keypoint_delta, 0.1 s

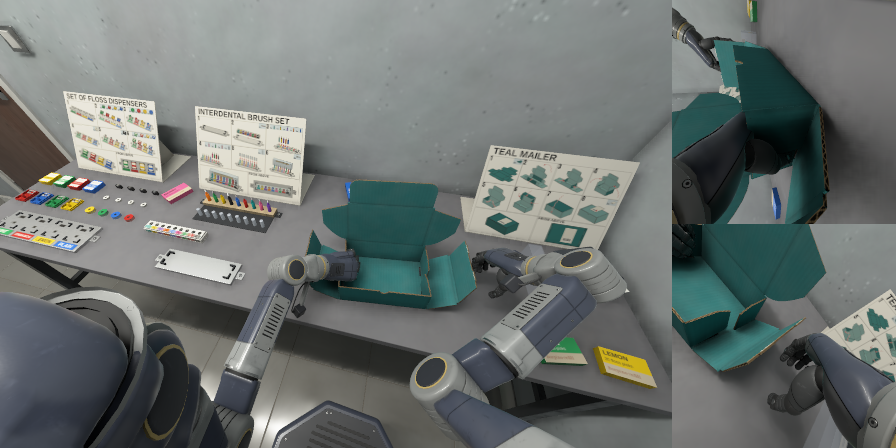R 374 574 324, 0 100 -1, -21 1 98, 54, tips 15 12 124, 21 81 125, 4 82 126, -12 82 122, -27 81 111. L 29 638 412, 12 70 70, -98 0 18, 0, tips 13 -40 125, 21 -54 125, 4 -52 126, -13 -50 122, -28 -50 109. Base. Camera 661, 0 74 67, 100 0 0

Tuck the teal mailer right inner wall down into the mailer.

R494501502503500501500499500t500500500i500500500m500500500r500500500l500504498 L499508500497497504506497502t504481493i500508497m501505498r500503499l500500500
